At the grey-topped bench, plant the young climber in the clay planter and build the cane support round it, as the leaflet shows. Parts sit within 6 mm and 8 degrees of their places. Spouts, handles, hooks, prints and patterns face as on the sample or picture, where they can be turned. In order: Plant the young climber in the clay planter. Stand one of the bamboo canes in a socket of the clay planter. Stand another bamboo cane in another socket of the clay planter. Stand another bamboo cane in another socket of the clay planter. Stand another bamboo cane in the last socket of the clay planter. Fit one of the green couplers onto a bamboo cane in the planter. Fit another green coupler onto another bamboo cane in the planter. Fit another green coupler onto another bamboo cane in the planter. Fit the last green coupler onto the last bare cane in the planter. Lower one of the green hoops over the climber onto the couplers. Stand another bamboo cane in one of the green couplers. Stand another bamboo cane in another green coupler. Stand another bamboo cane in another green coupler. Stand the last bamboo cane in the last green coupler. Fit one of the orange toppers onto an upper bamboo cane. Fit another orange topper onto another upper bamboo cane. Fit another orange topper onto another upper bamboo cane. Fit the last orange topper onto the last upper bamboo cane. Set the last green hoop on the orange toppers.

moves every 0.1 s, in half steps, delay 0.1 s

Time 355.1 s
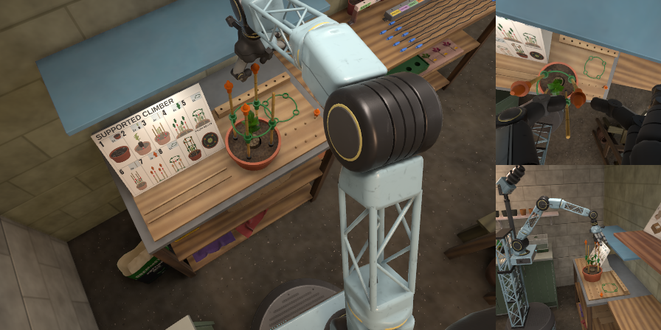C564 R499696427503598519574485565038t500468657i530625657m500530660r470625657e540596310

Rt500504500m500495500
Rm500495500
Rt500502500m500495500
Rt500503500m500495500
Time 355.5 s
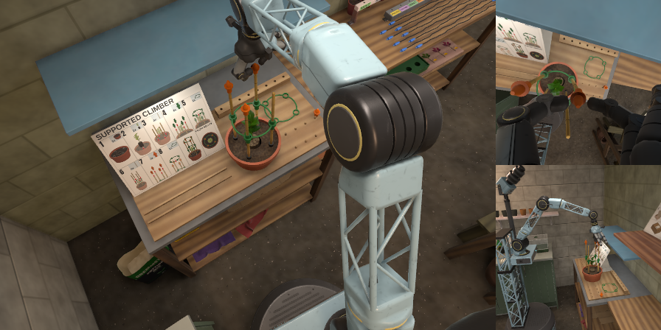C564 R499696427503598519574485565027t500473658i530625657m500523660r470625657e540596311

Rt500503500m500495500
Rt500504500m500495500
Rt500504500m500495500
Rt500501499m500497498r500499501
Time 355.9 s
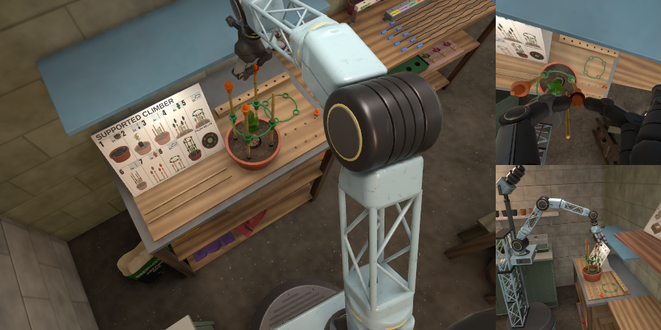C564 R499695427503598519574485565020t500475658i530625657m500519661r470625657e540596310

Rt500506496i500495505m500488493r500494505
Rt500512493i500493506m500480488r500493506
Rt500514493i500493506m500478487r500492506
Rt500515492i500490508m500477486r500492506
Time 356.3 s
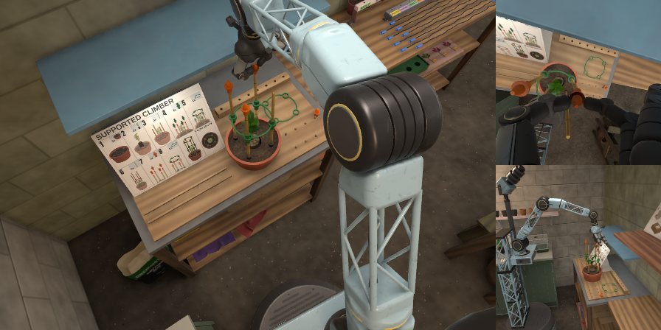C564 R499696427503598519574485566019t500475658i530616664m500518660r470618662e540596311

Ri500494505r500492506
Ri500495503r500492505
R502500502494500501500i500497502r500492505
R502500502486500502500i500496502r500492505
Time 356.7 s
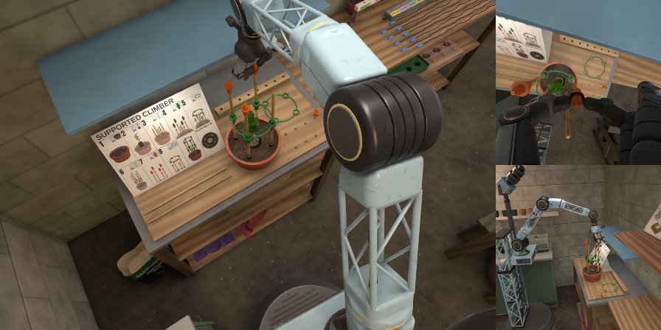C564 R499695427502598517574487566019t500475658i530609669m500518660r470608669e540596311

R505500503480500503500i500495503m500477487r500492505
R504500501478500503500t500516491r500492504
R502502500480500503500i500495503r500493503
R502502500484500502500
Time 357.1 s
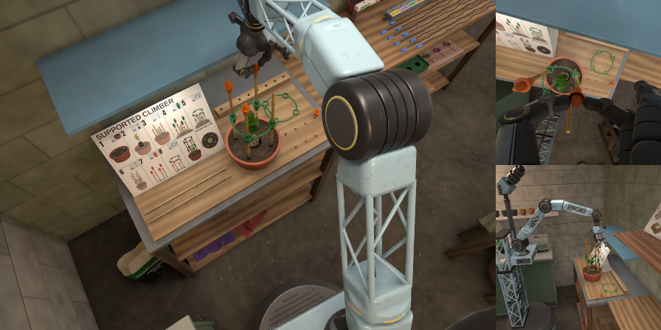C564 R500695427500600503574498567019t500475659i530604673m500518660r470598675e541602319

Rr500496502
hold
hold
hold
